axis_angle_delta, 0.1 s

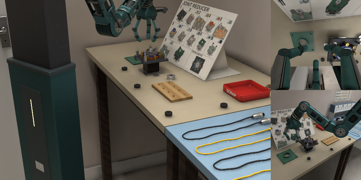R 535 79 977, 0 0 -100, -86 -51 0, 54, tips 0 -35 152, 31 18 152, -31 18 152. Base. Camera -900 -1110 1477, 69 61 -38, 65 -76 -3

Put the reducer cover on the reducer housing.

position: 1.7 4.0 -2.3; rotation: -0.10 -0.43 0.90 1.1; thumb: 0.0 0.0 0.0; index: 0.0 0.0 0.0; middle: 0.0 0.0 0.0
base: 0.0 0.0 0.0
